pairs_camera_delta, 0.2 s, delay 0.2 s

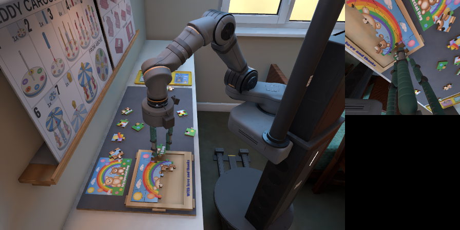R -48 117 794, -1 79 62, -100 4 -7, 46. Base. Camera 633, 1 -79 -61

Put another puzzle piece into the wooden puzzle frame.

position x=+57 y=+34 z=-40 rotation rx=+0.0 ry=-2.3 rz=-2.6 grip=-9 | base forward=+0 left=+0 turn_left=+0.0
